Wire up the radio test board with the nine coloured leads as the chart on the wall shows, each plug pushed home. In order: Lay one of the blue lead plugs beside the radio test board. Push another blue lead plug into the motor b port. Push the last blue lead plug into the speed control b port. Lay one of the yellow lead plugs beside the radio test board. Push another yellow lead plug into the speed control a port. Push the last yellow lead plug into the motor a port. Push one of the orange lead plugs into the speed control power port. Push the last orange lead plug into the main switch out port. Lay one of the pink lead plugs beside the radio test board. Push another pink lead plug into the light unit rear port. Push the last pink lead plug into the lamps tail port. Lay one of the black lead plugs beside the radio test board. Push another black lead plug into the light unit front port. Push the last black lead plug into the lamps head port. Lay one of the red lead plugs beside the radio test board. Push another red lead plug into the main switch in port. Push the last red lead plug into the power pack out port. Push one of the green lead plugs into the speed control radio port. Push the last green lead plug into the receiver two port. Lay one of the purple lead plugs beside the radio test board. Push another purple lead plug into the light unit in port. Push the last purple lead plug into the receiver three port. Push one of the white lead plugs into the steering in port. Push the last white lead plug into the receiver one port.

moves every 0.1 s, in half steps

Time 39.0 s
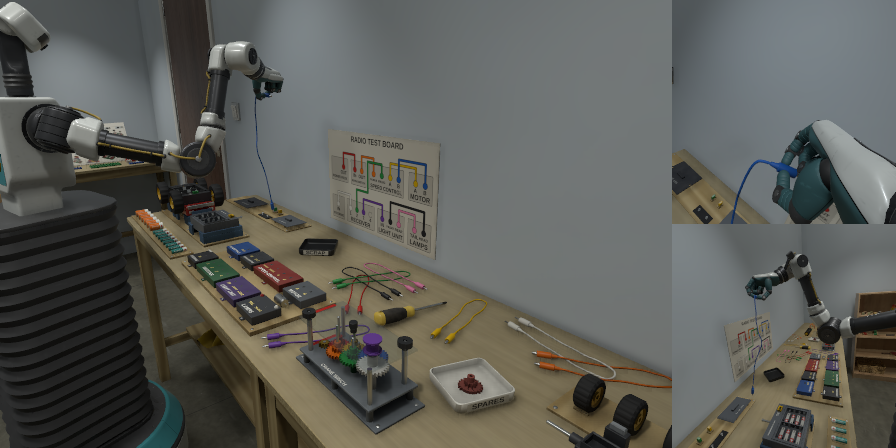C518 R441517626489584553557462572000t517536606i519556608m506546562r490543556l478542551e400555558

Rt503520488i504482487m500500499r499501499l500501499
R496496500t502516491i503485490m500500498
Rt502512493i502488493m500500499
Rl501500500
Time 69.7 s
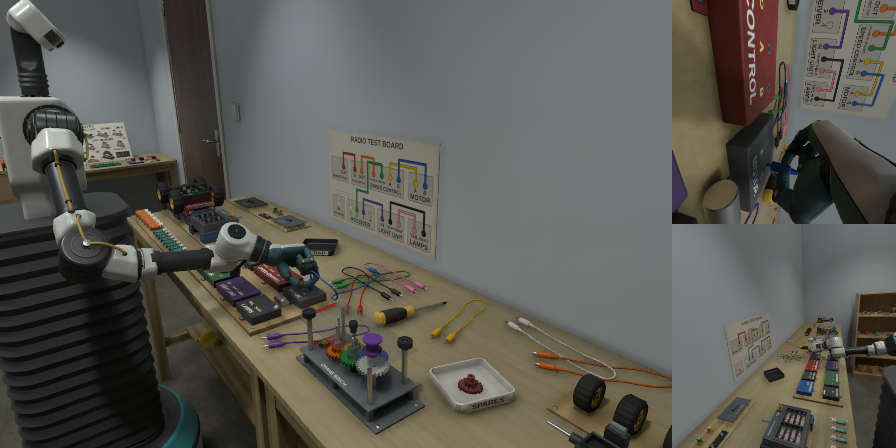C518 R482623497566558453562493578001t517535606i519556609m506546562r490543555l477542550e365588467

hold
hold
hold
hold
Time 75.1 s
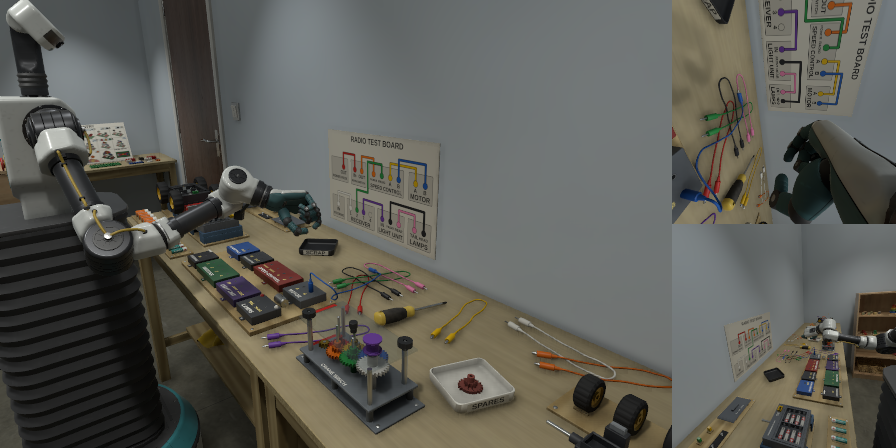C518 R483592513559566452571487570008t518531606i518563608m507543574r490540566l478539560e377588477

R517460596547528533500
R515470601553526537500
R511478601557520541500
R510484599558514543500
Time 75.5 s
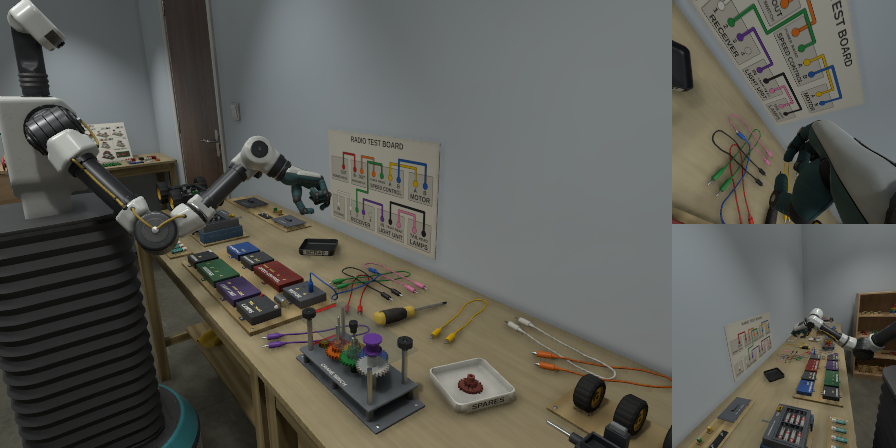C518 R486587534531591473585486551008t518531606i518563608m507543574r490540566l479539560e390588506

R509490598556506544500
R509494598557500546500
R508494596556492544500
R507496590552486539500
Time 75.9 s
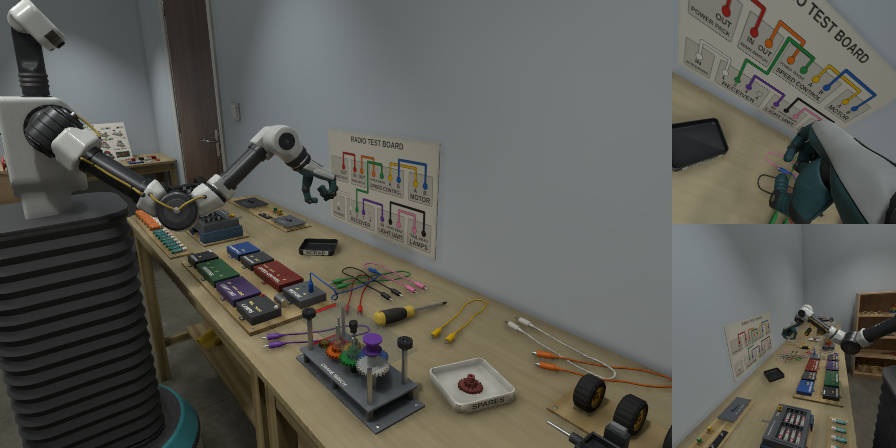C518 R487587555500600510588496547008t518531606i518563608m507543574r490540566l479539560e399579517

R507498579542482533500
R505498566535482527500
R503498543521488516500
R500496518510496506500
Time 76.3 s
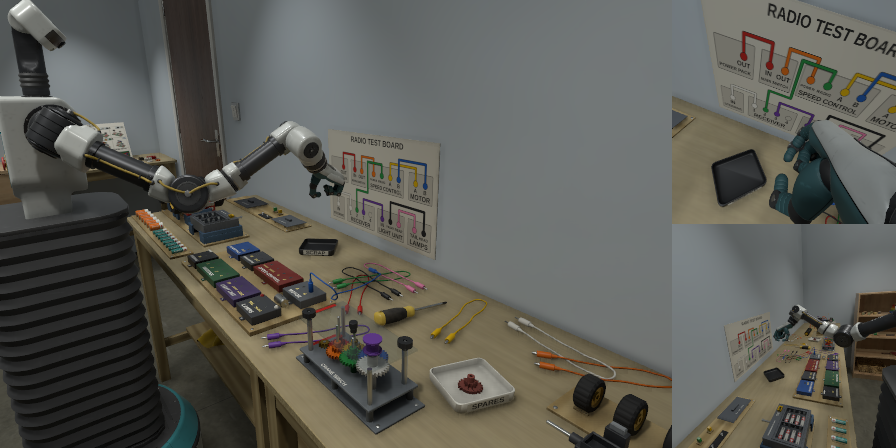C518 R487587569479592531583500556008t518531606i518563608m507543574r490540566l479539560e405569523

hold
hold
hold
hold
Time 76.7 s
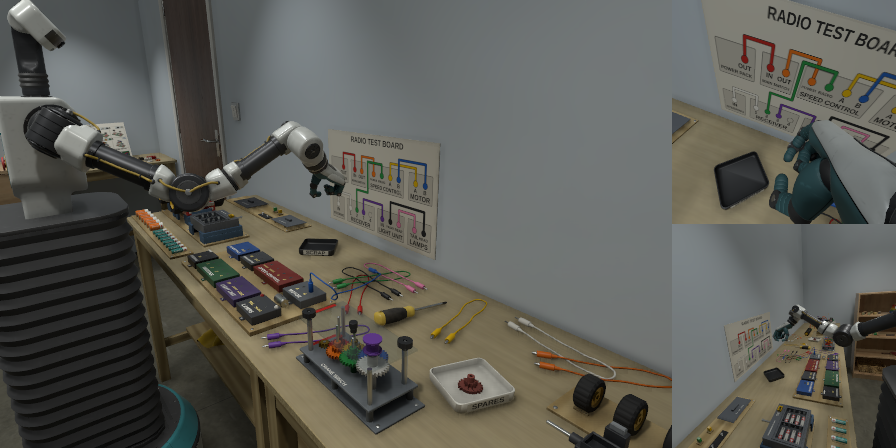C518 R487587570477592533583500556008t518531606i518563608m507543574r490540566l479539560e405569523

hold
B501496500
B504486500
B507473499
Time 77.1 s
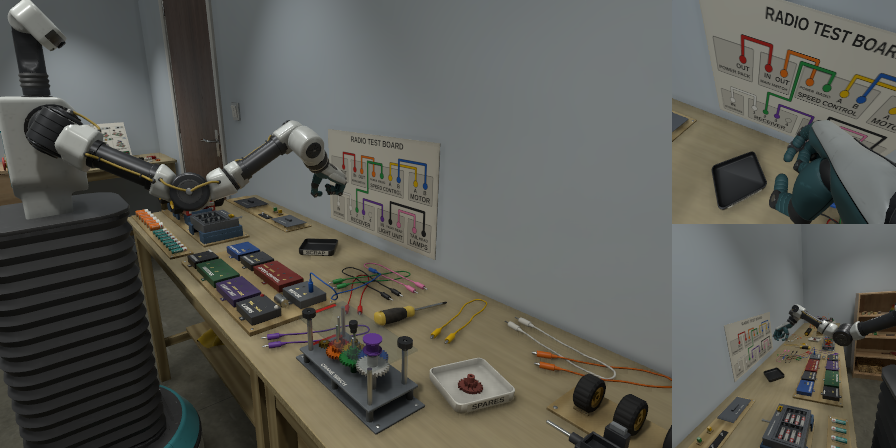C518 R489586568478592533583500556008t518531606i518563608m507543574r490540566l479539560e407569521

B511462499
B514452499
B515446499
B516442498
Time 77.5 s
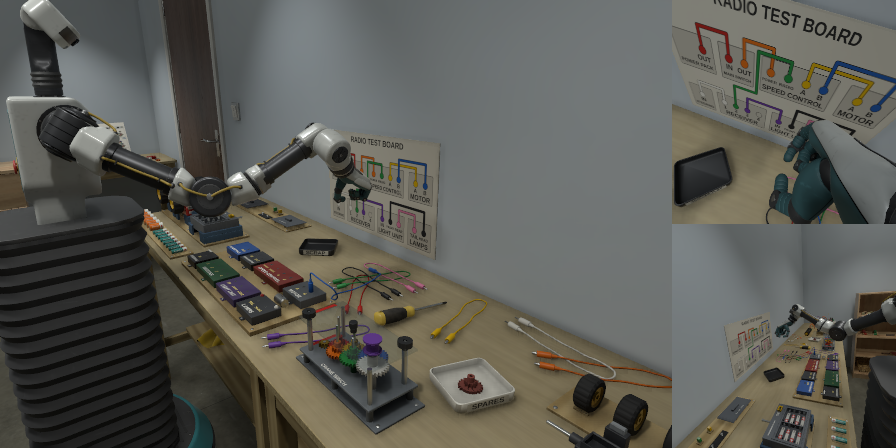C518 R508587553477592533583500556008t518531606i518563608m507543574r490540566l479539560e422569508

B516443498
B515446498
B513452499
B511460499
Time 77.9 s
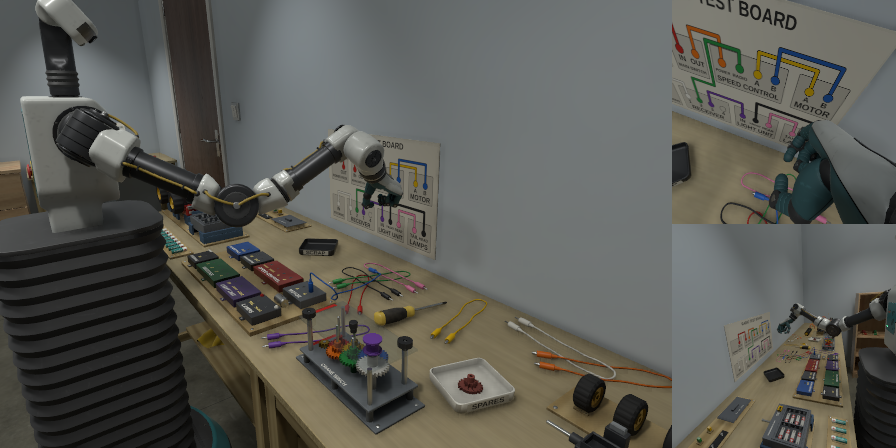C518 R525587537477592533583500555008t518531606i518563608m507543574r490540566l479539560e440569493

B508471499
B505484500
hold
hold
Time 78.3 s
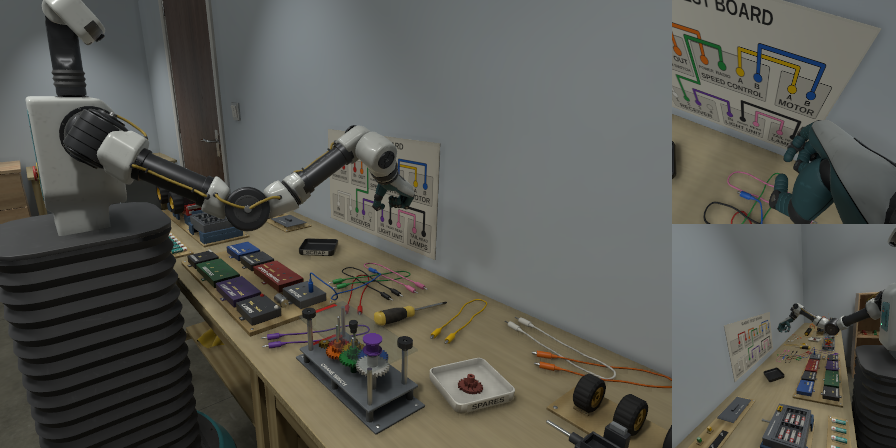C518 R530587533478592533583500555008t518531606i518563608m507543574r490540566l479539560e447570487

hold
hold
hold
hold
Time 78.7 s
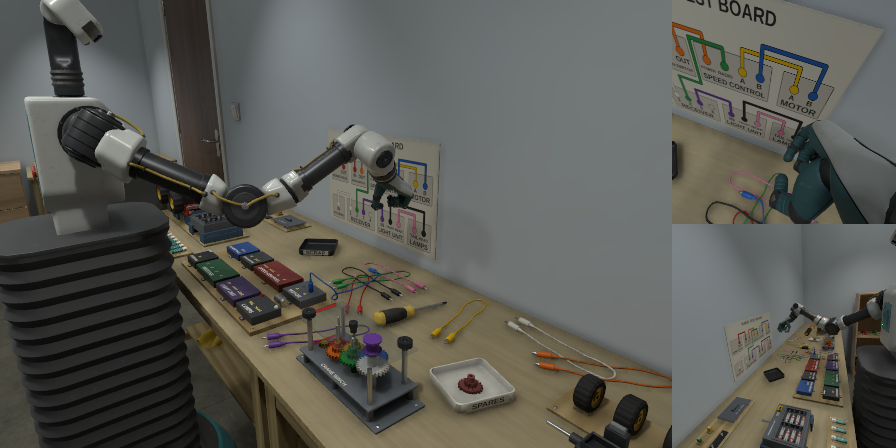C518 R530587533478592533583500555008t518531606i518563608m507543574r490540566l479539560e447569487

hold
hold
hold
hold
